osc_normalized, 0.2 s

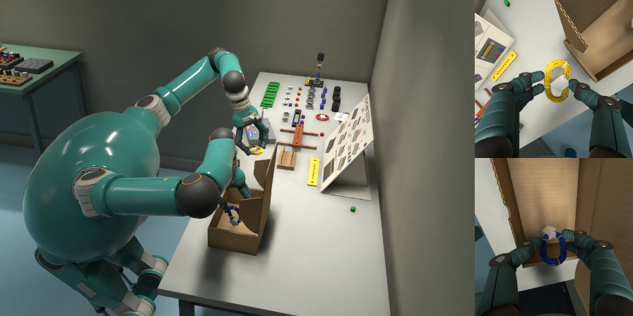R 425 -51 110, 18 -1 -98, 98 -11 18, 34, tips 0 -28 146, 12 20 147, -12 27 147. L 461 166 202, 34 -3 -94, -73 -63 -24, 36, tips 0 31 146, 12 -23 147, -12 -22 147. Base. Camera 532 -1084 943, -9 84 -53, 99 12 3

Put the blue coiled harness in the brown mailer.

[0.034, 0.010, -0.118, 0.000, 0.000, 0.000, 0.50, 0.000, 0.000, 0.000, 0.000, 0.000, 0.000, 0.000, 0.000, 0.000, 0.000, 0.000, 0.000, 0.000, 0.000, 0.000, 0.49, 0.000, 0.000, 0.000, 0.000, 0.000, 0.000, 0.000, 0.000, 0.000, 0.000, 0.000, 0.000]
